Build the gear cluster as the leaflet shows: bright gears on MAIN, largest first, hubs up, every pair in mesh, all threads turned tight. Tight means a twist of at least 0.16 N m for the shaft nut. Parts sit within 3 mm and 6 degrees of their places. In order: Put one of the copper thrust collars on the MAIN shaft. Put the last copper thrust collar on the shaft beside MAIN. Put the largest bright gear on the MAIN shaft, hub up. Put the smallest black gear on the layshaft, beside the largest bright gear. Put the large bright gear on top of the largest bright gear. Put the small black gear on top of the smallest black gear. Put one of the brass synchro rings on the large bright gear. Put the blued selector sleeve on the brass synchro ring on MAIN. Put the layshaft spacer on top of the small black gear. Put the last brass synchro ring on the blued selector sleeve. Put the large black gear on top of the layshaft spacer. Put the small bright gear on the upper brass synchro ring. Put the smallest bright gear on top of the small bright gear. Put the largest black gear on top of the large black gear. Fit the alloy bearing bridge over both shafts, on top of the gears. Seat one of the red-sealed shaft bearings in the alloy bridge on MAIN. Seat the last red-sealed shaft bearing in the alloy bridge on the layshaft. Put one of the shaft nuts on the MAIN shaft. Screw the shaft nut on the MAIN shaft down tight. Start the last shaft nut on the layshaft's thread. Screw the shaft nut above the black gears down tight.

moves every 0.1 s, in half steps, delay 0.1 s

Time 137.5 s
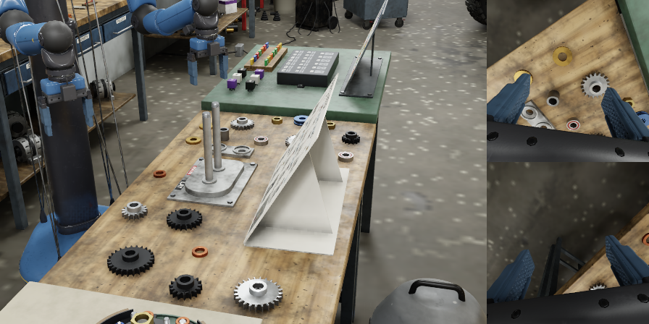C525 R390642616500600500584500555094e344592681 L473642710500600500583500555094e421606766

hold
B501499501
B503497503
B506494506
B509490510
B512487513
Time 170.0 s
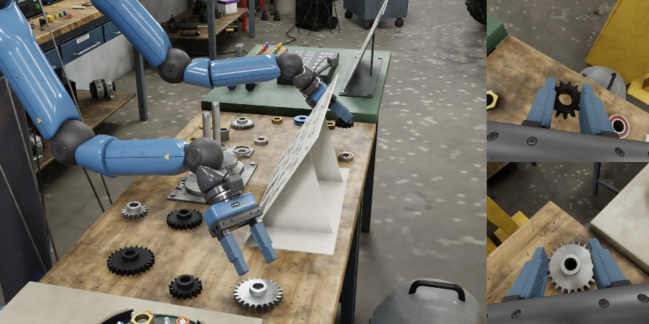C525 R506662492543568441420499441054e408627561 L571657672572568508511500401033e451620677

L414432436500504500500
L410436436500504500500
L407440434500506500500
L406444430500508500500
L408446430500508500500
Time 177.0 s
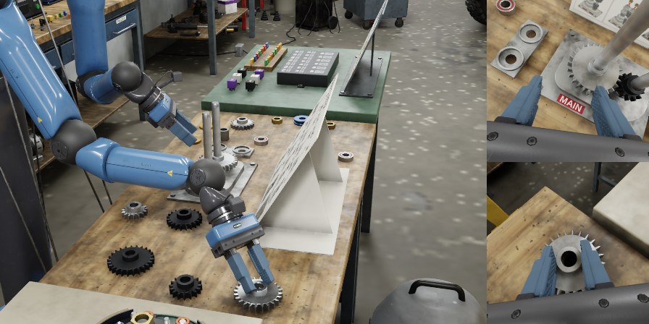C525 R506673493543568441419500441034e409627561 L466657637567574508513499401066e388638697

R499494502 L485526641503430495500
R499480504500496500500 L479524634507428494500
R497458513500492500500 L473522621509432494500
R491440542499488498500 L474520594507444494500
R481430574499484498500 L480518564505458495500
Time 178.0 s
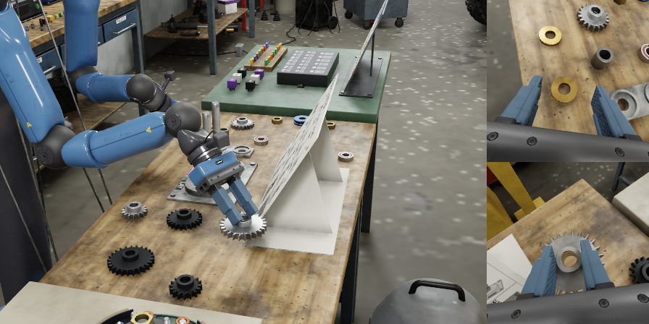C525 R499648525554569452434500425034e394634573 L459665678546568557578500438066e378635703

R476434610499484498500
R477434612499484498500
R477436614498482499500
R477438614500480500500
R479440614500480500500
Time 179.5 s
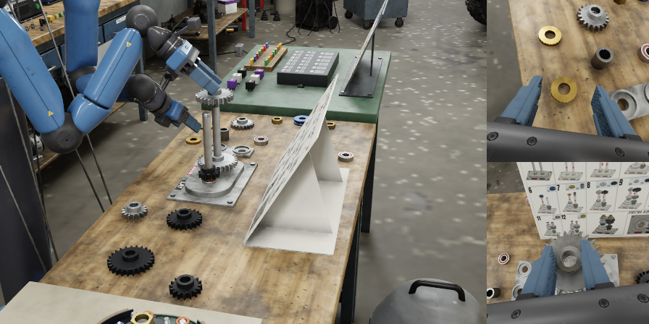C525 R484616616573568496494500400034e393634593 L459665678546569557578500438066e378635703

R493504529499492498500
hold
hold
hold
hold
R502500501
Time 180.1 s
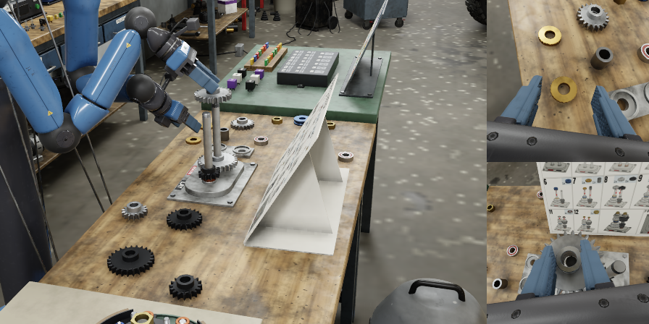C525 R483618622573568499499500400034e391635594 L459665678546569557578500437066e378635703

R504506501
R502510501
R500512500
R498514499
R496514499
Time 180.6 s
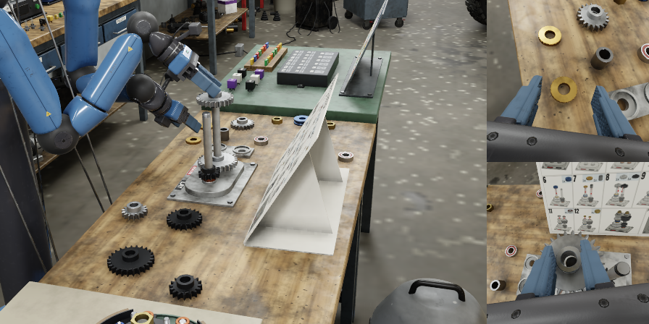C525 R484621622573568499499500400034e390635593 L459665678546569557578500437066e378635703

R496516501
R496520501
R496526501
R496534501 L498498501
R496542501
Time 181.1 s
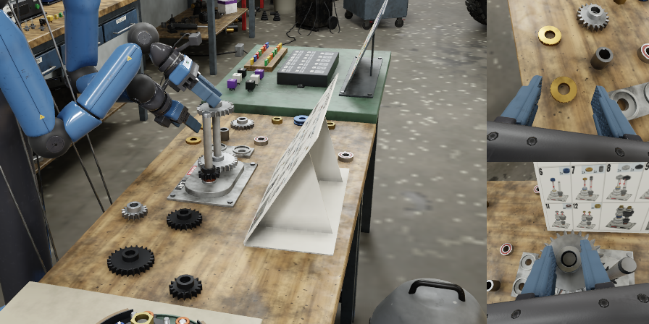C525 R484628622574568499499499400034e386636590 L459665678546569557578500437066e378635703

R496550501
R496558501
R496562501
R496564501
R496562501
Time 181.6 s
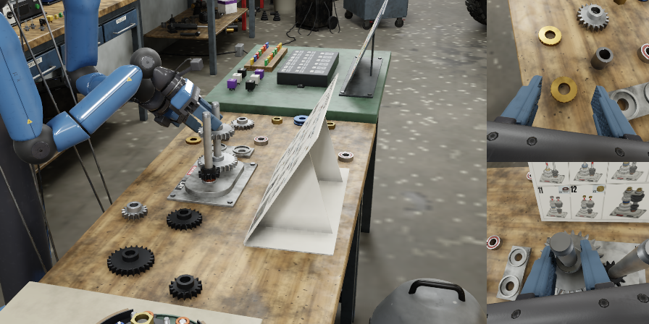C525 R484644622573568499499499400034e379638586 L459665678546569557578500437066e378635703

R496550501
R496536501
R496526501
R498520501501500502514
R498510501
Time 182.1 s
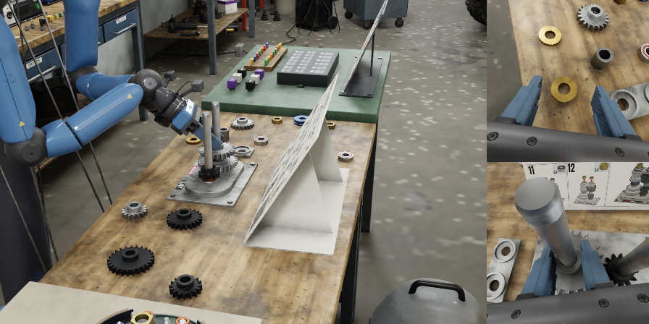C525 R484656622573568499499499400034e374638584 L459665678546569557578500437066e378635703

hold
hold
R496498501
R484486500
R466472497501502504506
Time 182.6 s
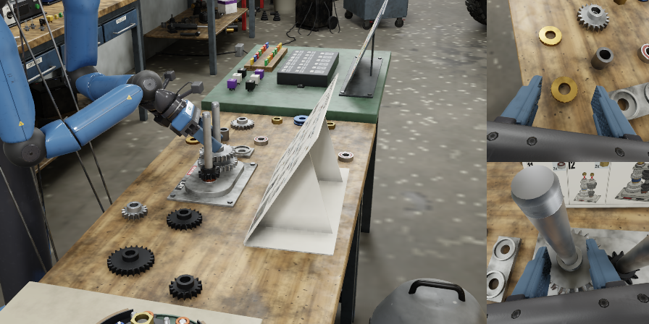C525 R482655622573568499499500400048e374639583 L459665678546569557578500437066e378635703

R441460487500508516500
R420456474502514529500
R422476441504520538500
R434504404505526542500
R460524382505528532500
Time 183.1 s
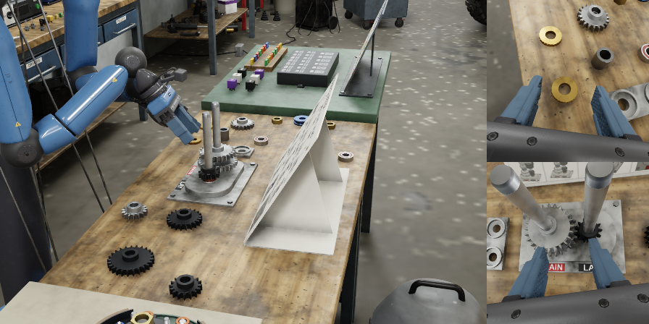C525 R465648612555583493487501401054e372639582 L459665678546569557578500437066e378635703

R482534374503530520500
R496536372500530508500
R506532372498530499500
R512526370494530491500
R516520367492530488500
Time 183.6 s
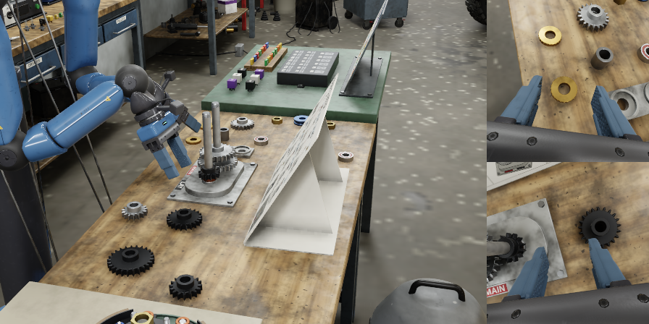C525 R463656578543588482461501408054e367639579 L459665678546568557578500437066e378635703

R515518365490530486500
R515514365487530483500
R515512365487530483500
R513508366487528483500
R511504364485528483500
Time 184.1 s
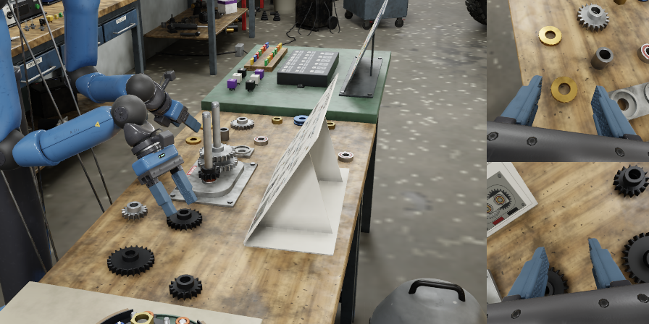C525 R467660542547580462437501422054e364639580 L459665678546569557578500437066e378635703

R507504365484528486500
R505502372487524489500
R504502385489522491500
R501502413492516494500
R498500440495510497500
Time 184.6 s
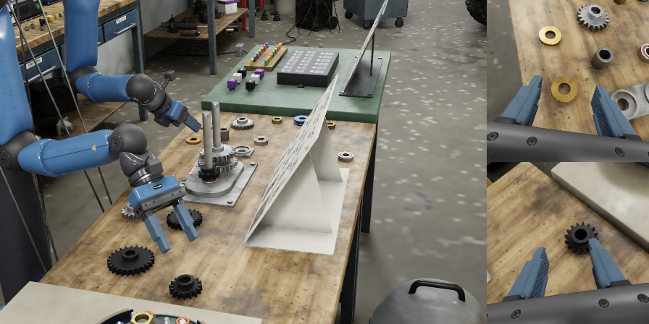C525 R468662509545570444422501438054e372639578 L459665678546569557578500437066e378635703

R498498469
R500498492498502501500
hold
R500500500
hold
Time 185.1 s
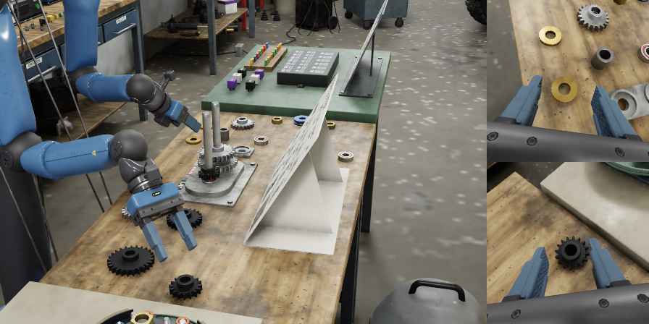C525 R468661504544568441420500440054e374638576 L459665678546568557578500437066e378635703

hold
R499500498
hold
hold
hold
R508510492
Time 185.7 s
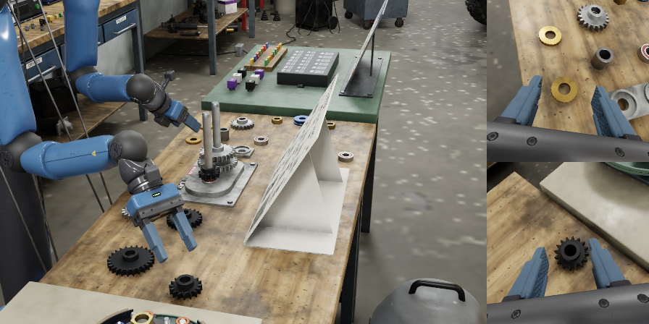C525 R468662504544568441420500440054e374638576 L459665678546568557578500437066e378635703

R514522482
R515532479
R514536482
R511530487
R506524492
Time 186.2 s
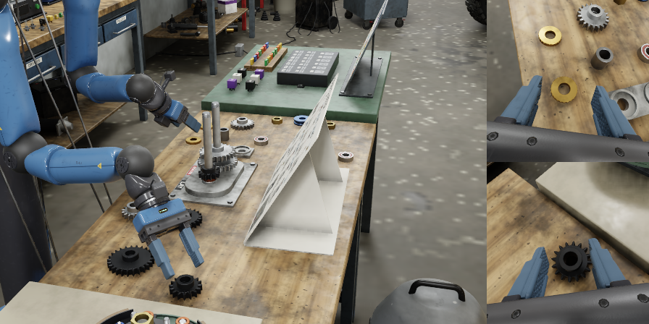C525 R472669499543568441420500440054e377638574 L459665678546568557578500437066e378635703

R501520498
R500514500500500500460
R500508500500500500460
R500502500500500500460
R500500500500500500460
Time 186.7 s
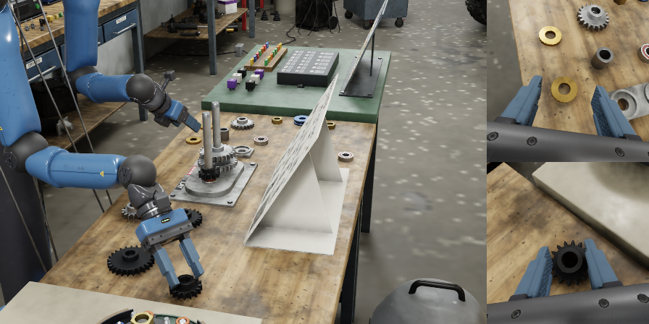C525 R472673498544568441420500440037e378638573 L459665678546568557578500437066e378635703

R500498500500500500466
hold
R499496502
R500480508500496500500
R503460518499490498500
R505442548499484498500
R506432581500480500500
